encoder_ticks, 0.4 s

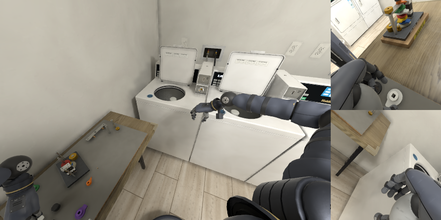R joints 102 80 -118 100 104 -36 -35, 518 -398 1014, 11 -7 -99, 73 68 3, 39, tips 15 19 125, 21 74 126, 4 74 125, -12 74 122, -28 76 110. L joints 77 66 -104 94 97 -101 -134, 349 440 925, -6 25 -97, 97 22 0, 29, tips 15 -16 124, 15 -77 125, 6 -43 74, -10 -40 66, -21 -39 60. Torso joints 788. Base. Camera 129 -29 1508, 71 -27 -65, -35 -94 0
3211,2959,700,3187,3237,1637,1648,39,15,19,125,21,74,126,4,74,125,-12,74,122,-28,76,110,2920,2804,861,3113,3156,904,518,29,15,-16,124,15,-77,125,6,-43,74,-10,-40,66,-21,-39,60,788,0,0,2048

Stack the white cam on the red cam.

3212,2960,700,3188,3236,1637,1648,40,15,19,125,21,75,126,4,74,125,-12,74,122,-28,76,110,2917,2807,857,3122,3146,903,508,29,15,-16,124,15,-77,125,6,-43,74,-10,-40,66,-21,-39,59,788,0,0,2048
